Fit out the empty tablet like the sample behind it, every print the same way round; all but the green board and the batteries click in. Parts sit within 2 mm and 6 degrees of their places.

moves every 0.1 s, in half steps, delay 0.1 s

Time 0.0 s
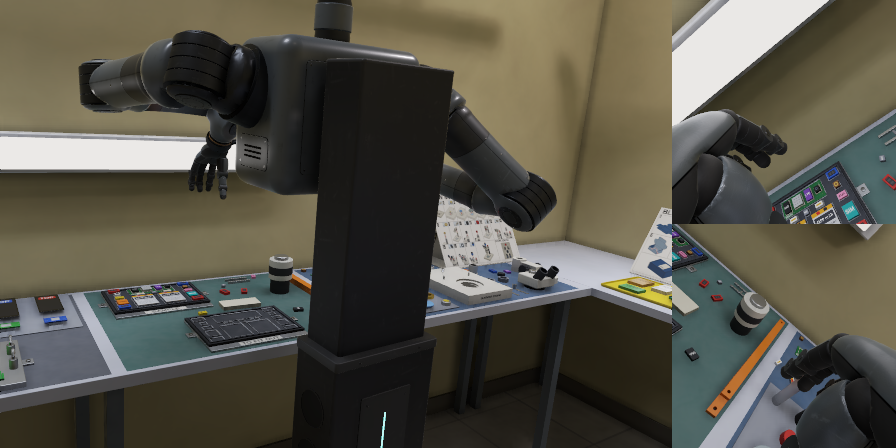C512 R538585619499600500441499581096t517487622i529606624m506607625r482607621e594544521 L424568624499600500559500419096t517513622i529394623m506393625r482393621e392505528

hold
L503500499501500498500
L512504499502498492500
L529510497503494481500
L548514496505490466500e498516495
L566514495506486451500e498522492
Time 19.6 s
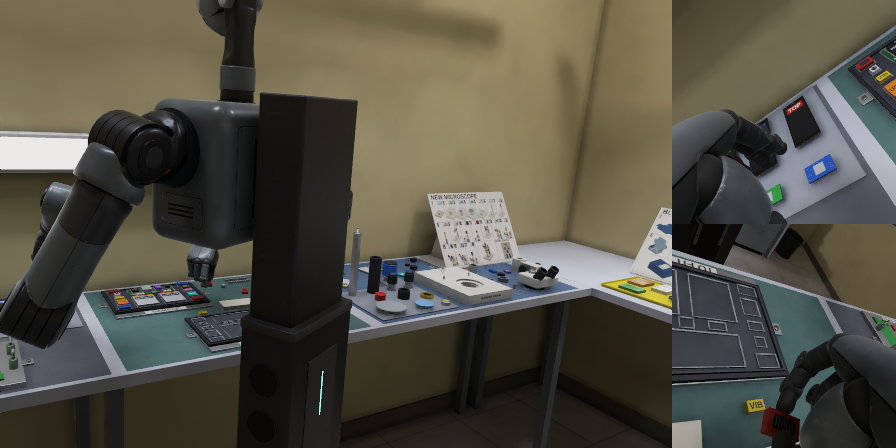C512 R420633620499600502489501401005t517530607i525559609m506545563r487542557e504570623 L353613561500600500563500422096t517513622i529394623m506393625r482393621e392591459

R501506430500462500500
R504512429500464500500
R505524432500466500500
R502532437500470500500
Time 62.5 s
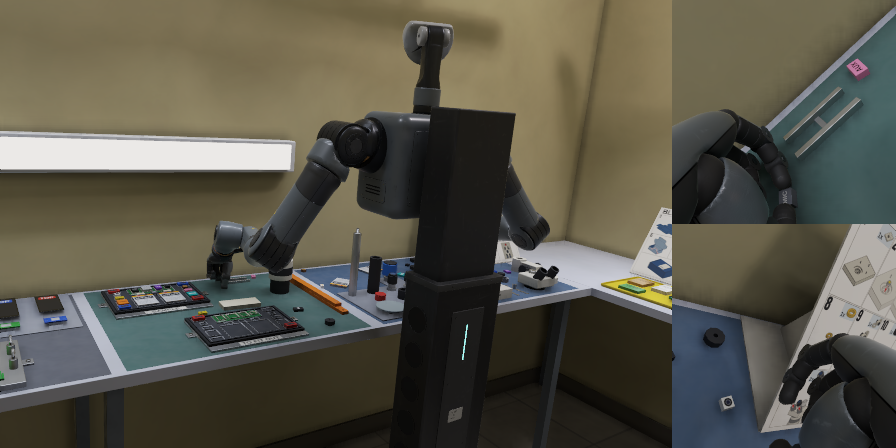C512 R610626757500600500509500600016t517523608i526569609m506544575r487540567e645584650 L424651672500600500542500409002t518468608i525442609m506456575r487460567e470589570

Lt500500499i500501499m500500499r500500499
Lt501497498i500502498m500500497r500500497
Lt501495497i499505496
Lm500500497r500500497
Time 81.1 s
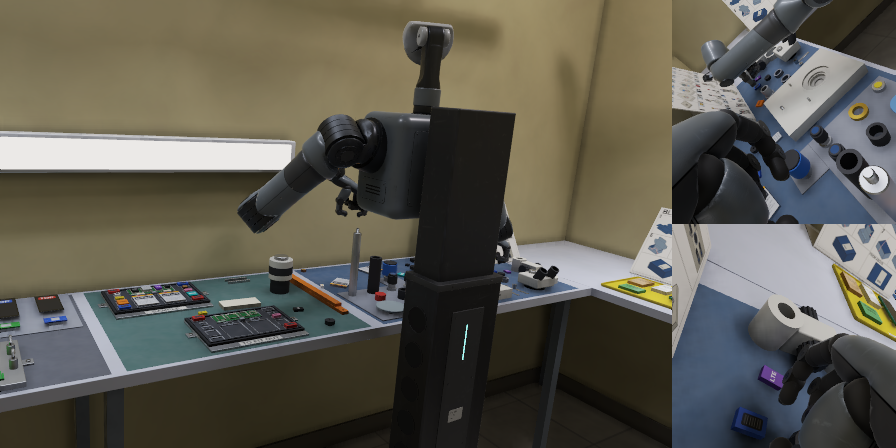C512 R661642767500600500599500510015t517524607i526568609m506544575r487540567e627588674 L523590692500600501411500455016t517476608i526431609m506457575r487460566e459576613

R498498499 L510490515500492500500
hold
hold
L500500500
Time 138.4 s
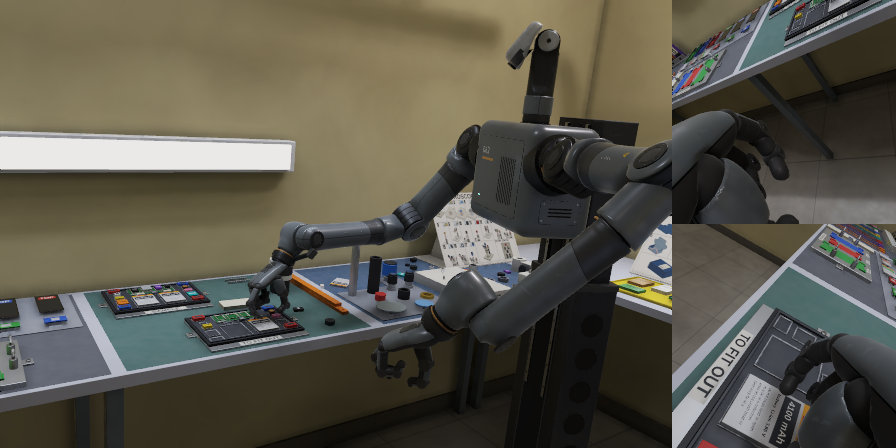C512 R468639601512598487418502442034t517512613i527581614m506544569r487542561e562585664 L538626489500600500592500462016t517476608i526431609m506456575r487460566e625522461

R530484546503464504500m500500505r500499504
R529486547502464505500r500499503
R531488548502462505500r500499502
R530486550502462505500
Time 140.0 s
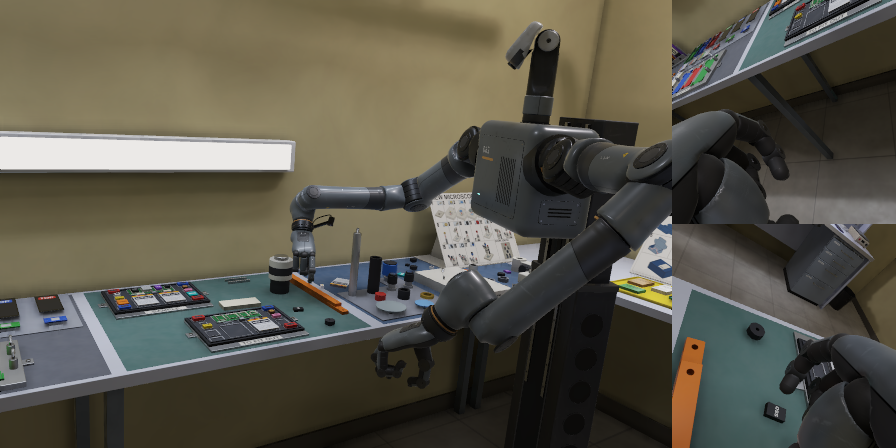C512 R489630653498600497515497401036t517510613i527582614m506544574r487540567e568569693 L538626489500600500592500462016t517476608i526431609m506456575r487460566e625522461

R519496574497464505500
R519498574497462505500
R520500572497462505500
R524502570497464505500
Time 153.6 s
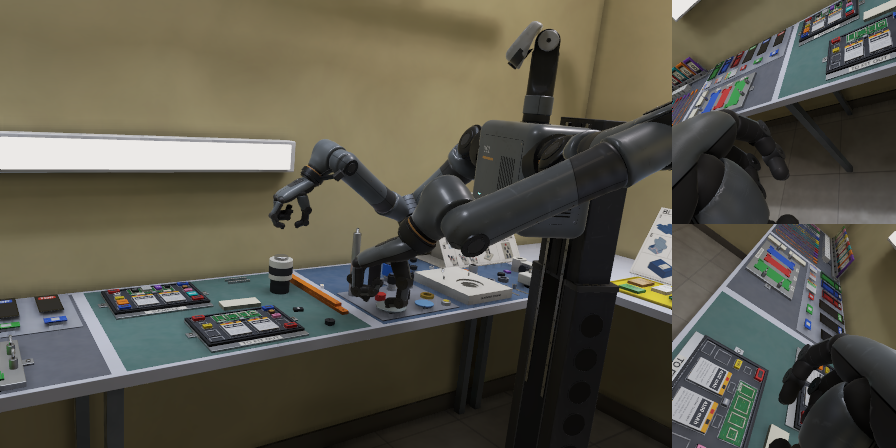C512 R476587619499600500407500463016t517524608i526569609m506544575r487540567e565582674 L522588483500600500591500459016t517476608i526431609m506456575r487460566e623506465

L499500502 B500500471
B500500467
B500500463
B500500459
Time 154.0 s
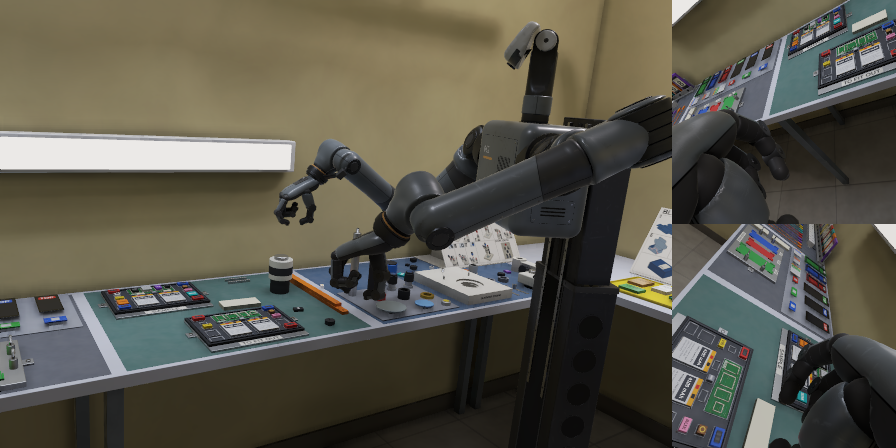C512 R479587633499600500404500471016t517524608i526569609m506544575r487540567e573582680 L513588493500600500587500451016t517476608i526431609m506456575r487460566e610506466

R501500503 B500500455
L499500502 B500500451
B500500447
B500500443
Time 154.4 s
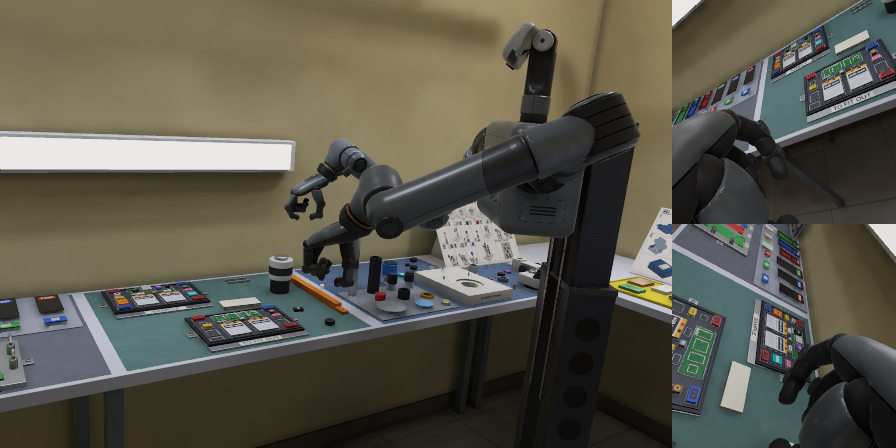C512 R486587654500600500401500485016t517524608i526569609m506544575r487540567e587582687 L500588511500600500579500439016t517476608i526431609m506456575r487460566e591506470

B499500440
B499500436
R502498501 L502498501 B500500432
B500500429
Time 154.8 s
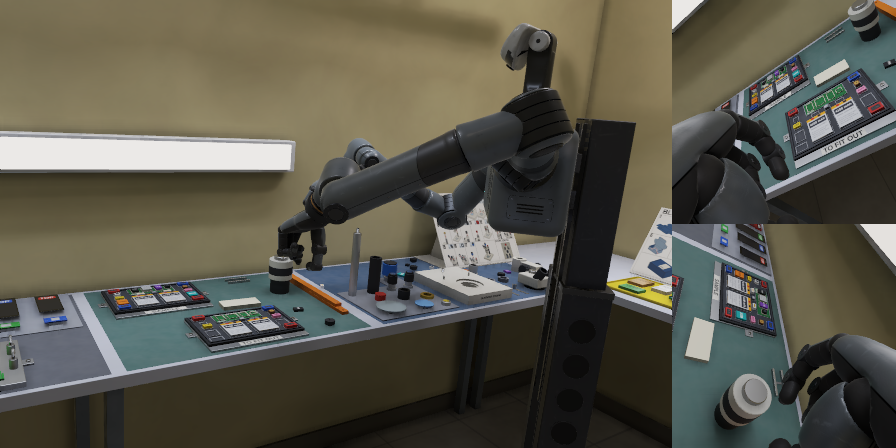C512 R500587679500600500400500504016t517524608i526569609m506544575r487540567e605582694 L487588536500600500567500425016t517476608i526431609m506456575r487460566e569506480

B500500427
L499500502 B499500425
B499500422
B500500420
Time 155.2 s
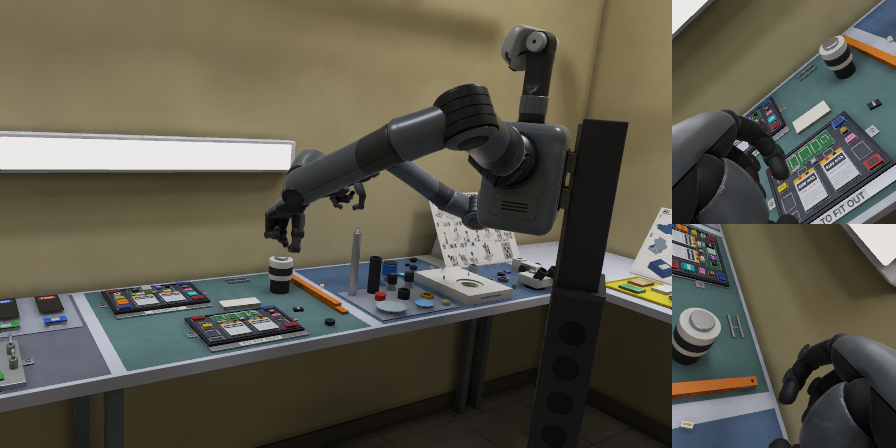C512 R522587706500600500403500526016t517524608i526569609m506544575r487540567e629582697 L478588569500600500549500413016t517476608i526431609m506456575r487460566e545507496

L502498501500502500500 B500500417
B500500416
B499500415
B499499413
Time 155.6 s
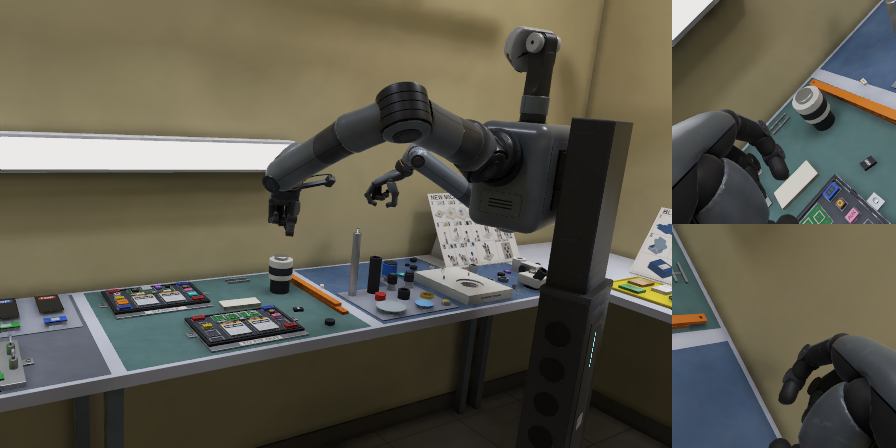C512 R553587729500600500413500549016t517524608i526569609m506544575r487540567e654582694 L476588608500600500525500403016t517476608i526431609m506456575r487460566e523507520

R503498499 B500499412
B500499412
B499499412
B499499412
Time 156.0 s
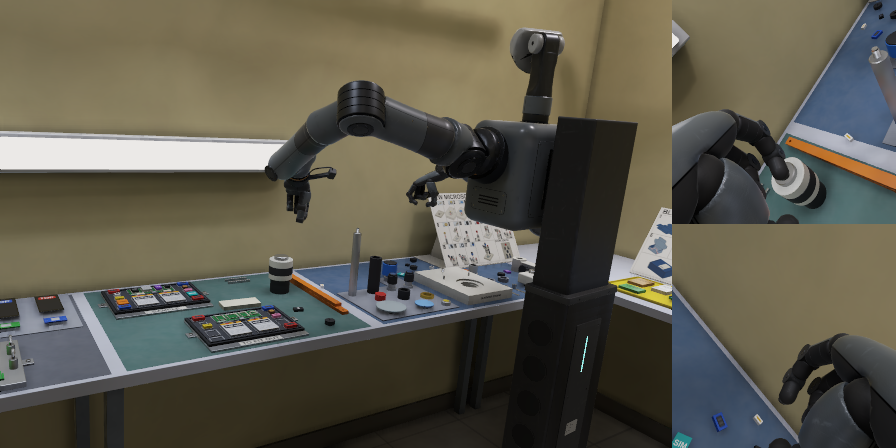C512 R592587744500600500428500570016t517524608i526569609m506544575r487540567e680582684 L486588647500600500499500400016t517476608i526431609m506456575r487460566e508507550

B500499411
B500499413
B500499414
B499499415
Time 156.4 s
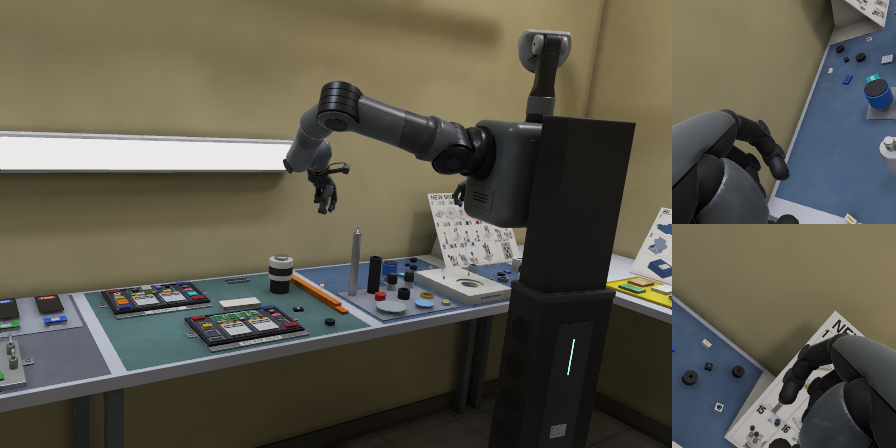C512 R633587749500600500449500586016t517524608i526569609m506544575r487540567e702582668 L505588683500600500473500404016t517476608i526431609m506456575r487460566e501507584

B499499416
B499499418
B500499419
B499499421
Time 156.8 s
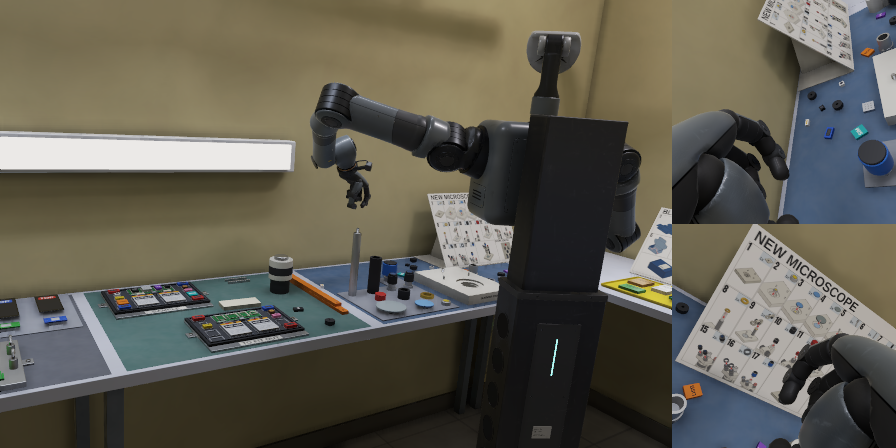C512 R671587743500600500472500596016t517524608i526569609m506544575r487540567e718582647 L531588711500600500450500414016t517476608i526431609m506456575r487460566e503507616

B499499424
L499500497 B499499427
B500499429
B499499432
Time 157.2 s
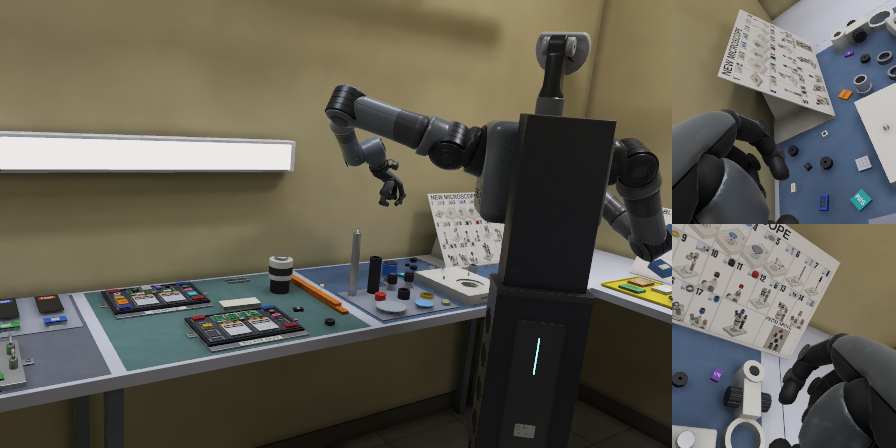C512 R704587730500600500495500600016t517524608i526569609m506544575r487540567e728582626 L560588730500600500431500427016t517476608i526431609m506456575r487460566e511507643

B499499436
B499498439
R498500499 B500498442
B499498446
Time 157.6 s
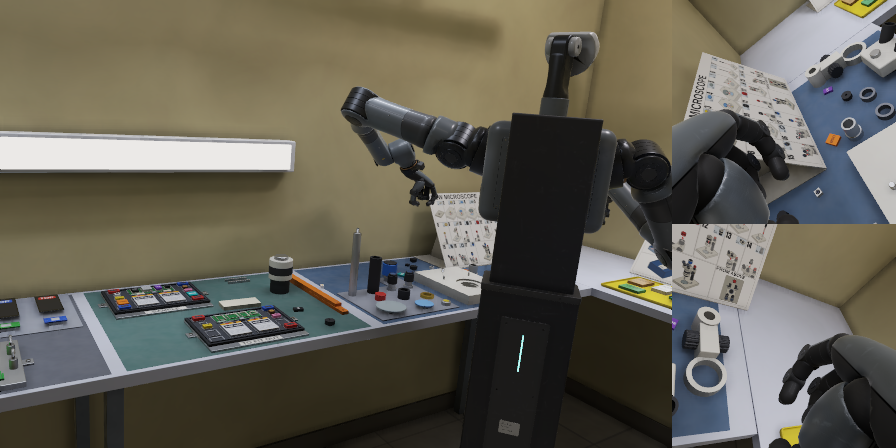C512 R729587713500600500514500599016t517524608i526569609m506544575r487540567e732582607 L588588741500600500419500442016t517476608i526431609m506456575r487460566e523507665

B499498451
L498500499 B499498454
R497498501 B499498457
L498500499500498500500 B499498463
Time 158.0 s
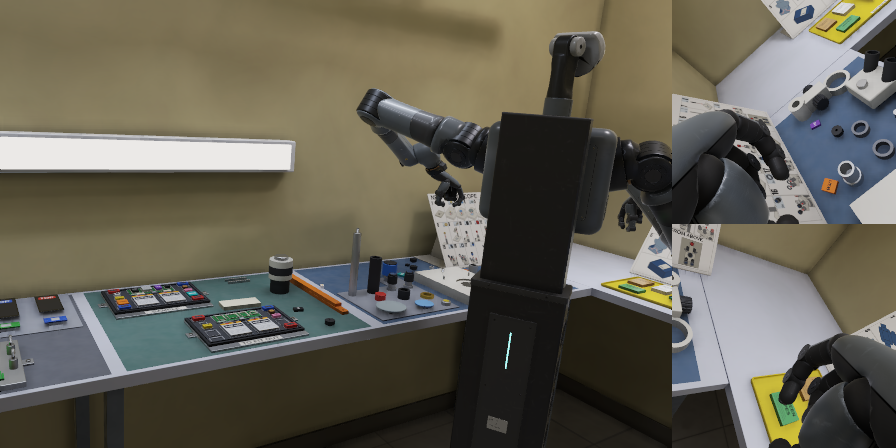C512 R746587697500600500528500596016t517524608i526569609m506544575r487540567e733582593 L610588745500600500411500455016t517476608i526431609m506456575r487460566e534506679

B499498468
B499498472
B499498476
B498498480
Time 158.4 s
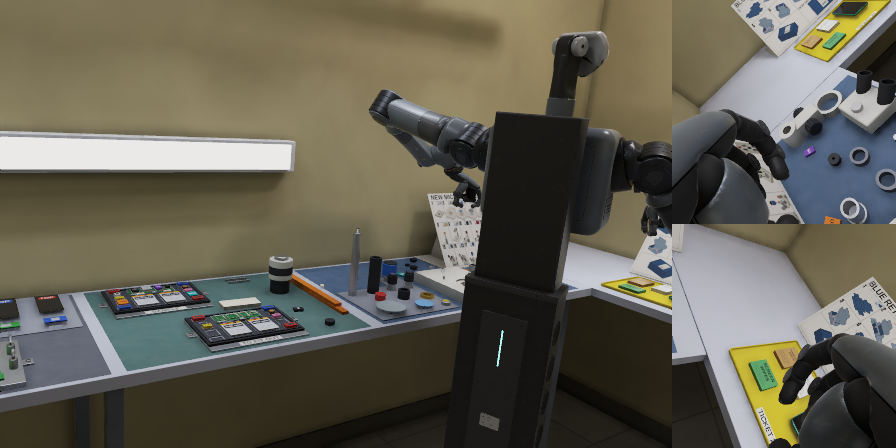C512 R755587686500600500537500593016t517524608i526569609m506544575r487540567e733582584 L625588746500600500407500463016t517476608i526431609m506456575r487460566e542506687

B498498485
R497500501 L497500501 B499498490
B499498494
hold
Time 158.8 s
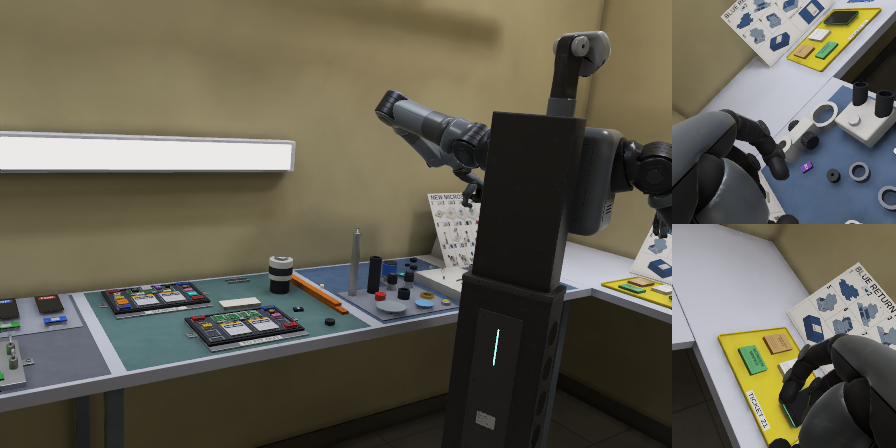C512 R758587680500600500541499591016t517524608i526569609m506544575r487540567e733582580 L631588746500600500406500467016t517476608i526431609m506456575r487460566e545506690

hold
hold
hold
hold
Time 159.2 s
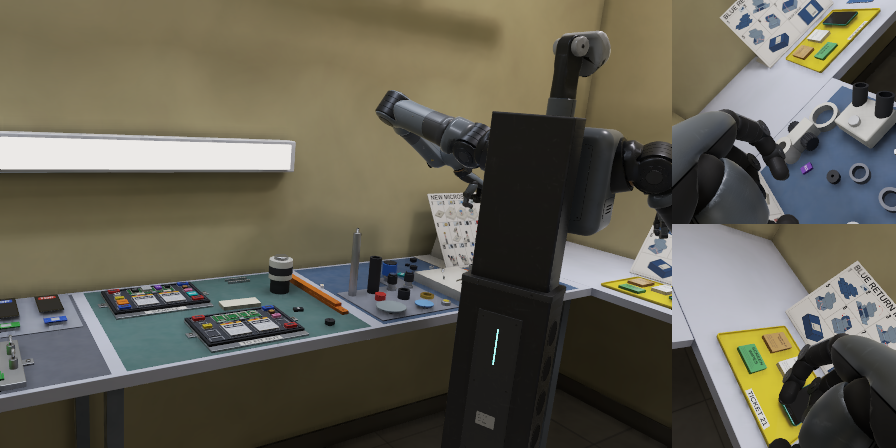C512 R758587680500600500541500591016t517524608i526569609m506544575r487540567e732582580 L631588746500600500406500467016t517476608i526431609m506456575r487460566e545506690

hold
B500500500
L507498499500498496500
L520498501498492490500
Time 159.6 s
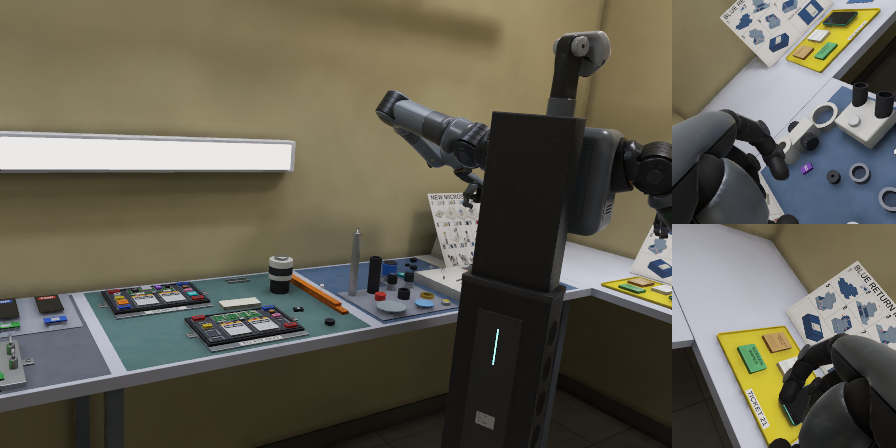C512 R758587680500600500541500591016t517524608i526569609m506544575r487540567e733582580 L632588747501600500406501466016t517476608i526431609m506456575r487460566e545506690

L530498503500486484500
L540494506499480477500
L545492508497474471500
L545492513496466469500
